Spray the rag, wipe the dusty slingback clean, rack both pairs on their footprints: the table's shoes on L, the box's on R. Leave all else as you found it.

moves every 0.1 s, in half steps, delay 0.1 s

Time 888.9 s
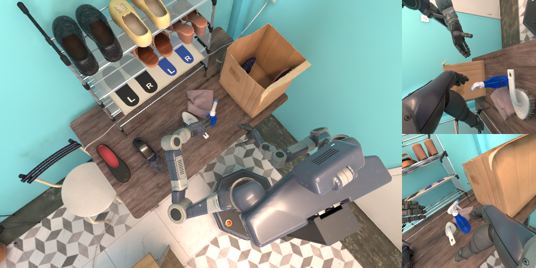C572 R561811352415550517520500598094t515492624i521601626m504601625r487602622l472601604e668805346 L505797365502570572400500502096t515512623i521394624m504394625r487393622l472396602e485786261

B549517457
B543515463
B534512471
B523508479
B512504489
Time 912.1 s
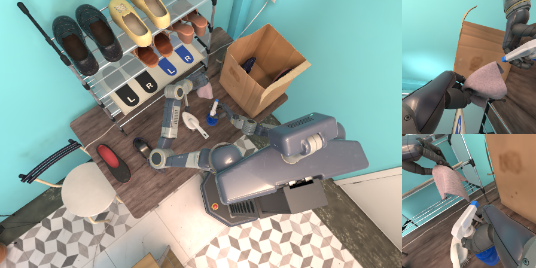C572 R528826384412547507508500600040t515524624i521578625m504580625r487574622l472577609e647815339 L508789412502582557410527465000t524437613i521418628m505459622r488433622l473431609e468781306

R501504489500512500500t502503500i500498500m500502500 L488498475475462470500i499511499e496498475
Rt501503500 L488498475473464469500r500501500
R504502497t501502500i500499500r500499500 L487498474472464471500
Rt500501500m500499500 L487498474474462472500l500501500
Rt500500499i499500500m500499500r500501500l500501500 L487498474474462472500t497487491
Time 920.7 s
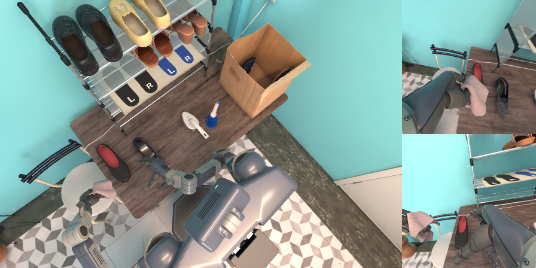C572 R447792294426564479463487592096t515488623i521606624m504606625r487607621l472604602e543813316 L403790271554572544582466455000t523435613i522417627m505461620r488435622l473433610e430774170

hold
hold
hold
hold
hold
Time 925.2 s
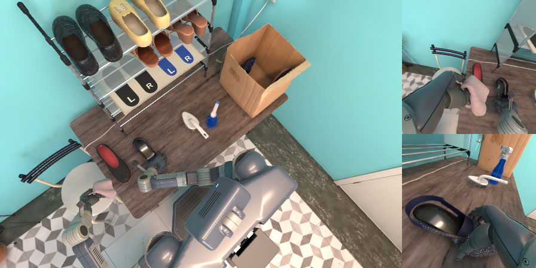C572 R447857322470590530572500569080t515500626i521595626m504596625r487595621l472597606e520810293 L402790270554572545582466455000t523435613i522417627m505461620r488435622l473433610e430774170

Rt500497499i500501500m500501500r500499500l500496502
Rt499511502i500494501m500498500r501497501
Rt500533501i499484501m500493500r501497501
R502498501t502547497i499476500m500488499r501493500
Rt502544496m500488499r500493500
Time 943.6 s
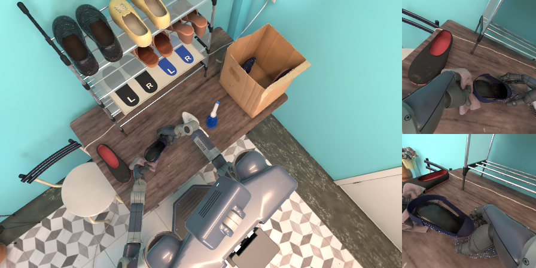C572 R462856350476590463417500556073t521504626i521592625m504593625r487592621l472591609e548818298 L443849314555558560583469454000t523431612i519416626m505465619r488438622l473436610e437800193

Rt504544493
L503500499500502500500
hold
R509498496500494500500t504544493m500487499r499493500 L506500497500504509500
R523502492502482501500 L512506491500508525500
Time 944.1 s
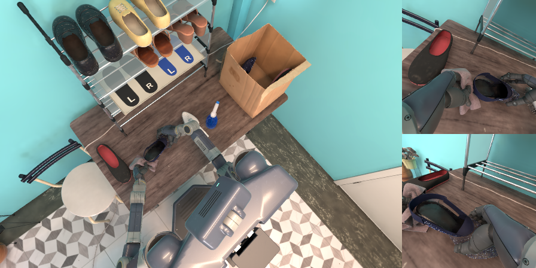C572 R462856350476590463416500555073t523504626i520592625m504593625r486591621l472591609e548818298 L442850314555558559583469453000t523431612i519416626m505465619r488438622l473436610e437800193

R525504491503480504500 L517510486500512537500
R515502494501490503500t498544493i500474499r500496500 L517512486499514538500
Rm501489499r500498500 L517512486499514538500
L517512486499514538500
Rt496544493r500497500 L514508492500512530500
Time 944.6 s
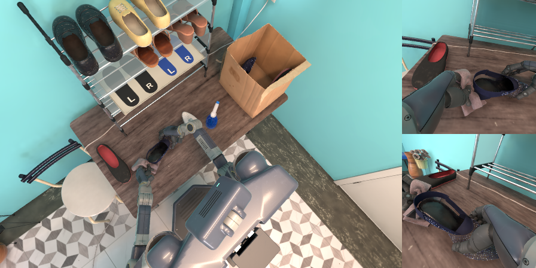C572 R466856349479590462411499546072t528505626i519593625m502592625r486589621l472591609e548818298 L446853310539575553582497444000t523431611i519416626m505465619r488438622l473436610e448805189

L507504495500506513500
hold
Rt496544493r501495500
hold
R498496499500492500500 L500496496500510500500
R492492498501476498500t495544493m502488499 L499490490497526496500
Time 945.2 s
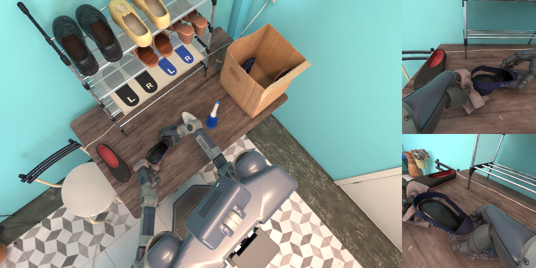C572 R466856349479590461411499545073t527505626i519593625m502592625r486589621l472591609e548818299 L447854309534579551579504439000t523431611i519415626m505465619r488438622l473436610e446804189

R484492496501464498500 L498484483495532493500
R479494493500456500500 L500482475493530492500
R480496491500452500500 L507488467491530491500
R481496489500450500500 L515492469492530489500
R479498488500448500500 L517496477495530488500
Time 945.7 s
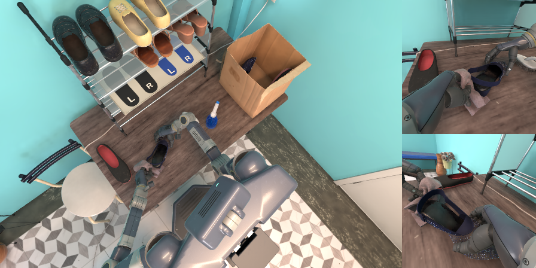C572 R461855347496590457400500508073t526505626i519593625m503593625r486590621l472591609e537813312 L448851302552578533559495419000t523431611i519416626m505465619r488438622l473436610e416778195

R477498488500450500500 L521502486495528488500
R478502486500454500500 L525514496495526488500t497490492
R483506486499460502500 L529528502497524489500
R490504490499472502500 L523528512499518493500
L511514526
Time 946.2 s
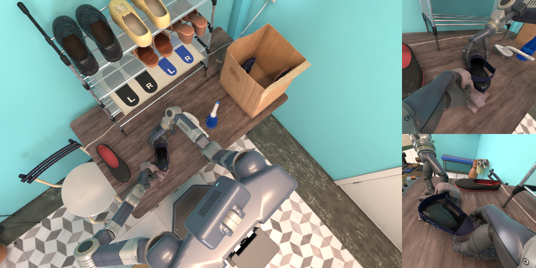C572 R456857344515590459407499464073t526505626i519593625m503593625r486590621l472591609e526804324 L455856301567572515535487407000t523431612i519416626m505465619r488438622l473436610e406762219

R502498496t495544493i501474499r500494500 L501502535
L499498540
L502498522r500501500
L506498489
L509498466500500500500
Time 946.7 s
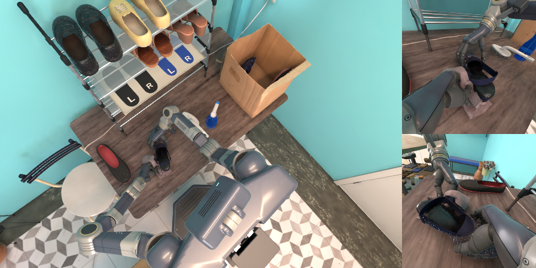C572 R456857344515590459407499463073t523505626i520592625m503593625r486591621l472591609e526804324 L455856307567572515535487407000t523431612i519416626m505465619r488438622l473436610e406762225

Rt499544493 L512498457
hold
L501500510
L499500536
Rt500544493 L498500542
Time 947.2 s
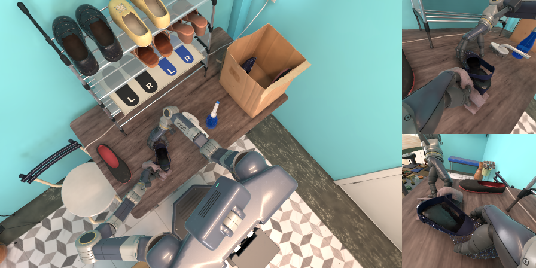C572 R456857343515590460407499463073t523505626i520592625m503593625r486591621l472591609e526804324 L456856305567572515535486407000t523431612i519416626m505465619r488439622l473436610e406762223

hold
L508496489
Rt502544493 L512496466
L513498459
hold
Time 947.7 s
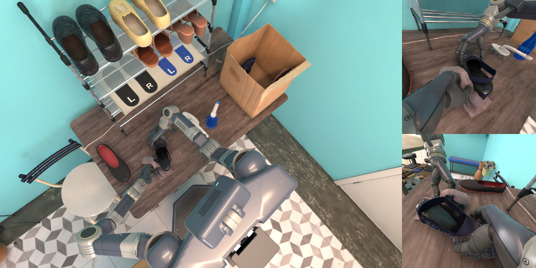C572 R456857343516590460407499463073t524505626i520592625m503593625r486590621l472591609e526804324 L457856302567572515535487407000t523431612i519416626m505465619r488439622l473436610e406763220

L503500511
L500500534
L498498542
R501498498 L492488536
Rt503545493m500488499 L480472523
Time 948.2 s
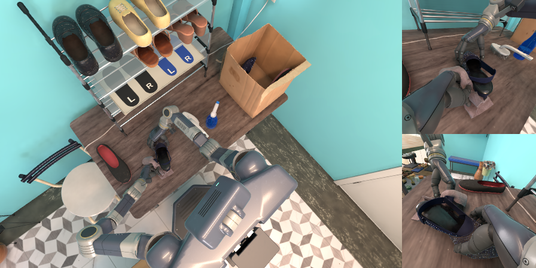C572 R456857344516590460407499463073t523504626i520592626m503593625r486590621l472591609e526804324 L455856309567573514535486407000t523431612i518416626m505465619r488439622l473436610e406761227

L477464526
L484468541
R503504495501500498500 L493480555
R504506493 L500492562
Rt504546493i500476499 L506498535
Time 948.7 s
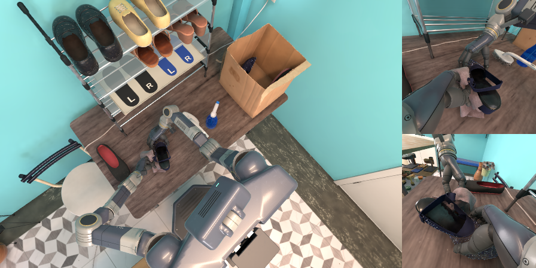C572 R456857344515590460407499462073t522503626i520591626m503592625r486590621l472591609e526804324 L450851319567573514535486408000t522432612i518417626m505465619r488439622l473436610e407752240

L510492490
Rt496546492i500474498m501486499r502493500l500498500 L512486457
L514486446
hold
L504504514
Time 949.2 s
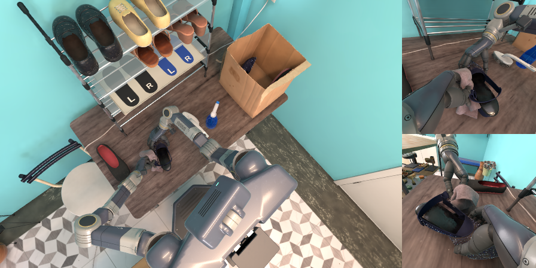C572 R456857343516590460407499462073t520503626i521591626m503592625r487590621l473589609e526804324 L452848312567572515535487407000t522432612i519416626m505465619r488438622l473436610e405753231

L500510546
L501510553
Rt503548492i500476498m501487499
Rt502548492i500475498m501486499l500499501 L508494486
L511488456
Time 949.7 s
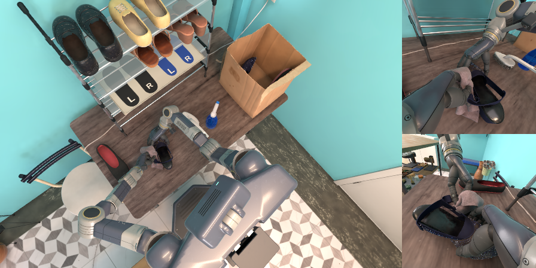C572 R456857344516590460407499463074t517501625i521589626m504591625r488590621l472589609e526804324 L451850320567573515535486407000t522432612i519416626m505465619r488438622l473436610e407753239

L510486444
L506492469
L501502514
L498510545
L501510553
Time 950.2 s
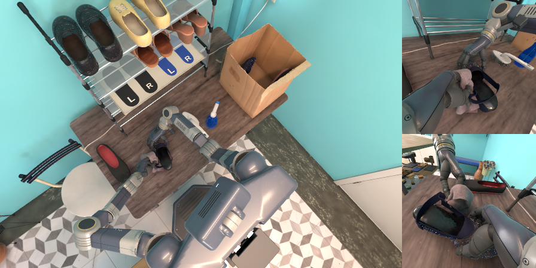C572 R456857344516590460407500463074t516501625i521589626m504591625r488590621l472588610e526804324 L452850317567572515535486407000t522432612i519416626m505465619r488439622l473436610e407753237

hold
L507496483
L497490464
L479492472
L455492487
